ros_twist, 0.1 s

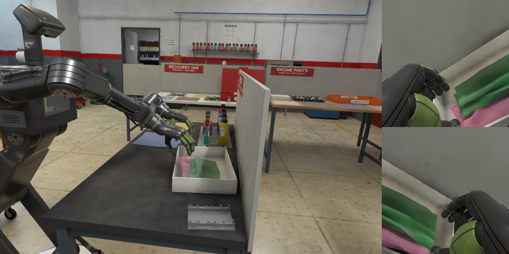R 615 -18 134, 27 10 -96, 96 5 28, 50, tips 15 15 124, 21 79 125, 4 80 125, -12 79 121, -28 81 110. L 589 188 133, 30 -7 -95, -95 -11 -29, 50, tips 15 -15 124, 21 -79 125, 4 -80 125, -12 -80 122, -28 -81 109. Base. Camera 763 -944 481, -12 96 -25, 99 13 4

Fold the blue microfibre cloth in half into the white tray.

right_twist: {linear: {x: -0.034, y: 0.006, z: 0.045}, angular: {x: 0.00, y: 0.14, z: 0.00}}
right_gripper: {position: 0.050}
right_thumb: {thumb_x: 0.000, thumb_y: 0.000, thumb_z: 0.000}
right_index: {index_x: 0.000, index_y: 0.000, index_z: 0.000}
right_middle: {middle_x: 0.000, middle_y: 0.000, middle_z: 0.000}
right_ring: {ring_x: 0.000, ring_y: 0.000, ring_z: 0.000}
right_little: {little_x: 0.000, little_y: 0.000, little_z: 0.000}
left_twist: {linear: {x: -0.035, y: -0.002, z: 0.033}, angular: {x: 0.02, y: 0.11, z: -0.05}}
left_gripper: {position: 0.050}
left_thumb: {thumb_x: 0.000, thumb_y: 0.000, thumb_z: 0.000}
left_index: {index_x: 0.000, index_y: 0.000, index_z: 0.000}
left_middle: {middle_x: 0.000, middle_y: 0.000, middle_z: 0.000}
left_ring: {ring_x: 0.000, ring_y: 0.000, ring_z: 0.000}
left_little: {little_x: 0.000, little_y: 0.000, little_z: 0.000}
cmd_vel: {linear: {x: 0.000, y: 0.000}, angular: {z: 0.00}}
